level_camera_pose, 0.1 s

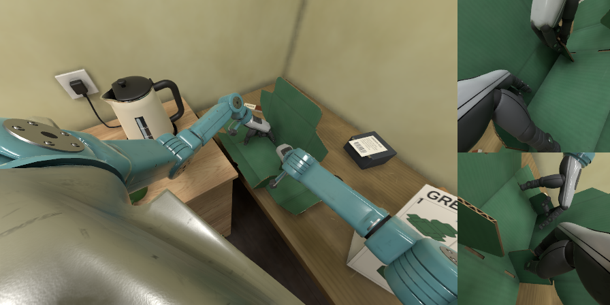R 221 568 372, 40 91 12, -23 -3 97, 0, tips 15 42 124, 16 54 125, 7 45 63. L 130 582 493, 10 99 0, -99 10 -4, 72, tips 16 12 123, 15 -106 124, 6 -43 74. Base. Head 38 53. Camera 617, 0 80 60, 100 0 0
R555642343540591512477497597000t500500500i500500500m500500500 L533646373510599500401510496072t500500500i500500500m500500500 B500500500 E500500

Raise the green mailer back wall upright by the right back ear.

R555644342539591510477499597000t505527487i506474486m500499501 L534646373510599500401510497072
